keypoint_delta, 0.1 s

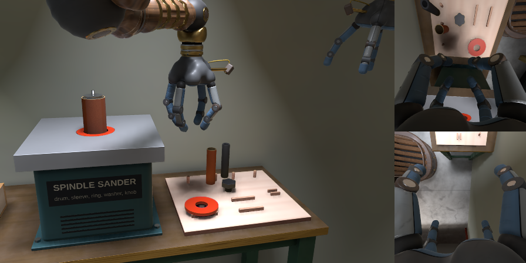R 494 93 982, -11 99 1, 51 5 86, 195, tips 0 -110 179, 109 0 179, 0 109 179, -109 0 179. L -12 246 896, 0 100 0, 90 -1 -44, 58, tips 0 39 179, 39 0 179, 0 -39 179, -39 0 179. Base. Camera 475, 1 29 96, 100 -2 0

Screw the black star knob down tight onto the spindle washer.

R500500500500499500500500500t500500500m500500500 L536536512508500504494501495t500500500i500500500m500500500r500500500 B500500500
